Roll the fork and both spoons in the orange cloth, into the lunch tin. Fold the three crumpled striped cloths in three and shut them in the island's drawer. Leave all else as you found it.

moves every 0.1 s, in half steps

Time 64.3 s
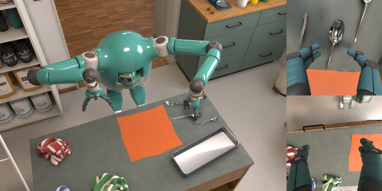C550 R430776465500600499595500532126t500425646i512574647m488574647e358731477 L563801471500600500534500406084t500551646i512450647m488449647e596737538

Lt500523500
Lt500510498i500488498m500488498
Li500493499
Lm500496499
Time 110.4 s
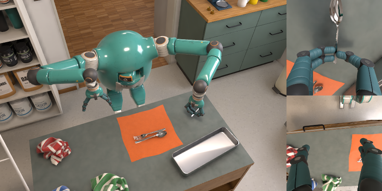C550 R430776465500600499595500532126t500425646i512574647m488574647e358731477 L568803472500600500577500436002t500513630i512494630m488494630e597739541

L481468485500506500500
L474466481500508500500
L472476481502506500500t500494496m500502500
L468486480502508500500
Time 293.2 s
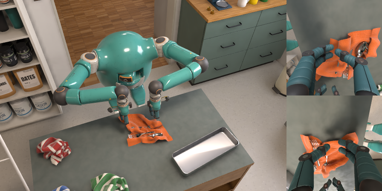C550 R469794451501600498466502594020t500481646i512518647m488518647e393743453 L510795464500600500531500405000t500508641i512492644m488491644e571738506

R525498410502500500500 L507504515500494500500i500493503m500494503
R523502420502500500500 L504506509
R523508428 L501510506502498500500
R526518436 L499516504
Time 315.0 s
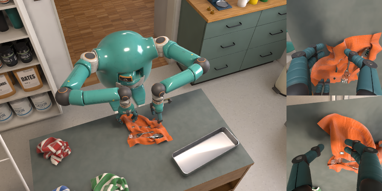C550 R471800457500600500594500533052t500465646i512534646m488534647e396743453 L513799463500600500530500405051t500535645i512467647m488467647e574742507

R500504500 L500502498
R500508500 L502508500
R500510500 L502512500
R500510502 L502510500
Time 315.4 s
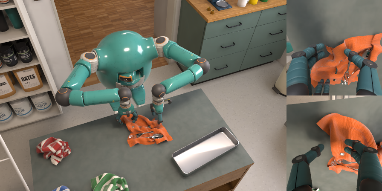C550 R471801457500600500594500533052t500465646i512534646m488534647e396744453 L514801463500600500530500405051t500535645i512467647m488467647e574742507

R500510502 L500510500
R500510500 L500512500
R500510500 L500512500e498498498
R502510502e504500499 L500510500
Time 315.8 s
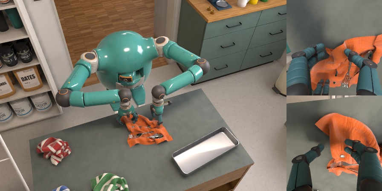C550 R471804457500600500594500534052t500465646i512534646m488534647e396745453 L514804463500600500530500405051t500535645i512467647m488467647e574743507

R502510502e504500499 L502510500
R500510502e500500500 L502512500
R500512500 L500512500
R500510500 L500510500
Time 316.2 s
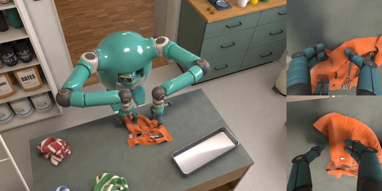C550 R471806457500600500594500534052t500465646i512534646m488534647e396746452 L514806463500600500530500405051t500535645i512467647m488467647e574744507

R500510500 L500512500
R500508500
L500504500
hold
hold
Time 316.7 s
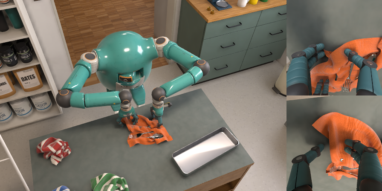C550 R471807457500600500594500534052t500465646i512534646m488534647e396746452 L514807463500600500530500405051t500535645i512467647m488467647e574745507

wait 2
Rt500502499i500499500m500498499 Lt500499501i500502500m500502500
Rt500506499i500495500m500494499 Lt500496501i500505500m500505500
Rm500495500 Lt500496500i500505500
Rt500505500i500495500m500496500 Lt500495500i500505500m500505500
Rt500504500i500495500m500496500 Lt500494500i500505500m500505500
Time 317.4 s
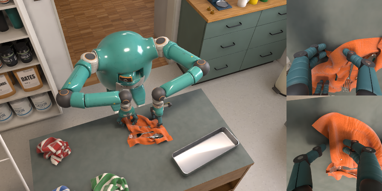C550 R471807457500600500594500534041t500471645i512530647m488529646e396746452 L514807463500600500530500405041t500530646i512472647m488472647e574745507

Rt500504500i500495500m500495500 Li500505500m500505500
Rt500504500i500495500 Lt500495500i500505500m500505500
Rt500504500i500495500m500496500 Lt500495500i500505500m500505500
Rt500504500i500495500m500495500 Lt500495500i500505500m500505500
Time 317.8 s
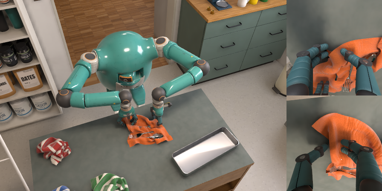C550 R471807457500600500594500534031t500476645i512524646m488524646e396746452 L514807463500600500530500405029t500524646i512478647m488478647e574745507

Rt500504500i500495500 Lt500495500i500505500m500505500
Rt500504500i500495500m500495500 Lt500495500i500505500m500505500
Rt500504500i500495500m500495500 Lt500495500i500505500m500505500
Rt500504500i500495500 Lt500495500i500505500m500505500
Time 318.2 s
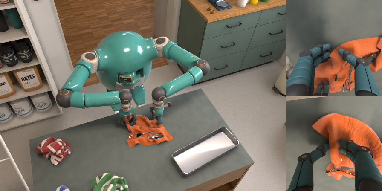C550 R471807457500600500594500534021t500480645i512518646m488519646e396746452 L514807463500600500530500405017t500518646i512483647m488483647e574745507

Rt500504500i500495500m500495500 Lt500495500i500505500m500505500
Rt500504500i500495500m500495500 Lt500495500i500505500m500505500
Rt500504500i500495500m500495500 Lt500495500i500505500m500505500
Rt500504500i500495500m500495500 Lt500495500i500506500m500505500
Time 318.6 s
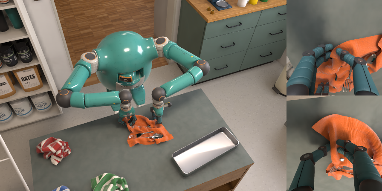C550 R471807457500600500594500534011t500485645i512512647m488514647e396746452 L514807463500600500530500405006t500512646i512489647m488489647e574745507

Rt500504500i500495500m500495500 Lt500495500i500506500m500505500
Rt500504500i500495500m500495500 Lt500494500i500506500m500506500
Rt500504501i500495500m500495500 Lt500494500i500506500m500506500
Rt500504501i500495500m500495500 Lt500494500i500506500m500506500
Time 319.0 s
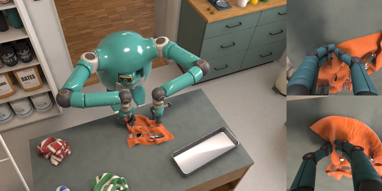C550 R471807457500600500594500534001t500490646i512507647m488509647e396746452 L514807463500600500530500405000t500506646i512495647m488494647e574745507

Rt500504500i500495500m500494500 Lt500496499i500503499m500504499
Rt500506500i500494500m500494500 Lt500489495i500508496m500509496
Rt500507499i500494499m500493499 Lt500481490i500514493m500516492
R500500500500500502500t500504498i500496498m500495498 Lt500477486i500517491m500520490
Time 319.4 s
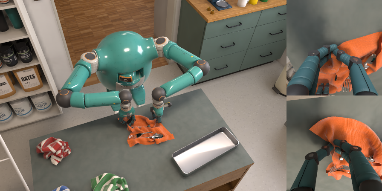C550 R471807457500600500594500534000t500491647i512506648m488507649e396746452 L514807463500600500530500405000t500503645i512500646m488495647e574745507

Rt500514493i500488494m500488494 Lt500479487
Rt500521489i500482491m500481491
Rt500525486i500479489m500479489 L500500500
Ri500480490
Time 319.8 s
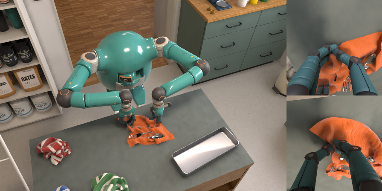C550 R471807457500600500594500534000t500491647i512504647m488506648e397746452 L514807463500600500530500405000t500503645i512500645m488496647e574745507

hold
hold
hold
Rm500480490
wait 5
R496500499 L505500503
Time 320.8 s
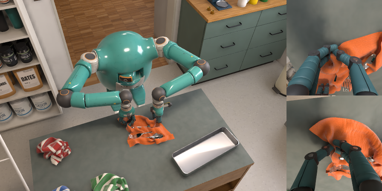C550 R471807457500600500594500534000t500491646i512504647m488506648e396746452 L514807463500600500530500405000t500503645i512500645m488496647e574745507

R491500498 L509500504
R489500496 L511500506
R489500496 L511500506t500480488
R489498496 L511500506
